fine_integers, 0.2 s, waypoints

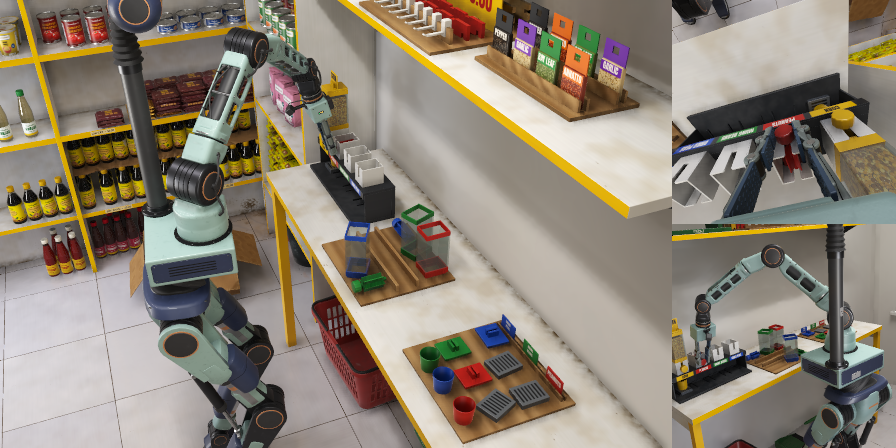R 464 441 154, 26 3 -96, -12 99 0, 30. Base. Camera 46 -1568 1226, 17 81 -56, 97 -23 -3
46416,44062,15355,-1664,28686,249,3028,0,0,0

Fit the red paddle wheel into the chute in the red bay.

46357,44143,15155,-1677,28759,181,4248,5,3,1
